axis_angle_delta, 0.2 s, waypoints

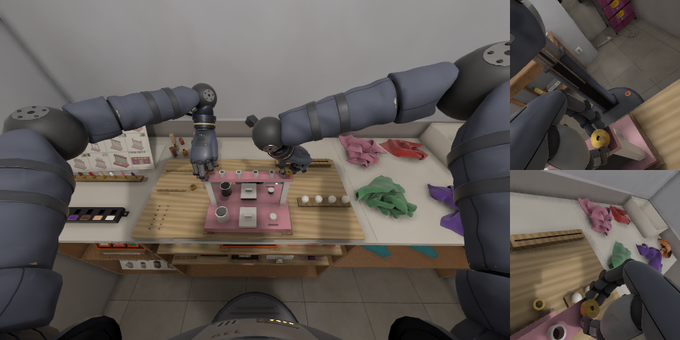R 493 -109 1044, 0 0 -100, 55 -84 0, 21, tips 15 28 124, 24 64 125, 6 64 125, -10 43 56, -22 42 51. L 492 161 1044, 0 0 -100, 100 -2 0, 20, tips 15 -28 124, 24 -64 126, 6 -63 125, -10 -43 56, -22 -42 51. Base. Head 0 48. Camera 129 0 1455, 67 0 -74, 0 -100 0

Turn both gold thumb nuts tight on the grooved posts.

right position: -0.1 0.0 0.0; rotation: 0.00 0.00 1.00 12.0; gripper: 2.5; thumb: 0.0 -0.1 0.0; index: 0.0 0.2 0.0; middle: 0.0 0.2 0.0; ring: 0.0 0.0 0.0; little: 0.1 0.0 0.0
left position: 0.0 0.1 0.0; rotation: 0.00 -0.02 1.00 11.6; gripper: 2.6; thumb: 0.0 0.3 0.0; index: 0.0 -0.3 0.0; middle: 0.0 -0.3 0.0; ring: 0.0 0.1 0.0; little: 0.1 0.0 0.0
